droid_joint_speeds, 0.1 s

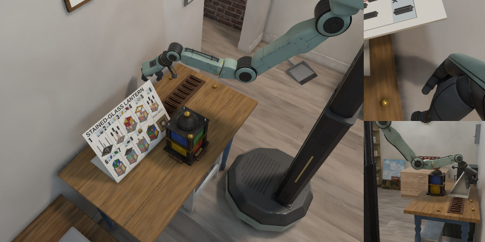R joints -21 34 69 -5 -63 -25, 766 248 159, 21 -28 -94, 76 64 -2, 23, tips 19 27 149, 20 86 150, 8 52 90, -13 49 79. Torso joints 748. Base. Camera -16 1113 1285, 34 -51 -79, -82 -57 1

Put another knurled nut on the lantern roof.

[0.01, 0.10, -0.79, -0.25, 0.73, 0.16, 0.80, 0.000, 0.000, 0.000, 0.000, 0.000, 0.000, 0.000, 0.000, 0.000, 0.000, 0.000, 0.000, 0.000, 0.000, 0.000, 0.00]
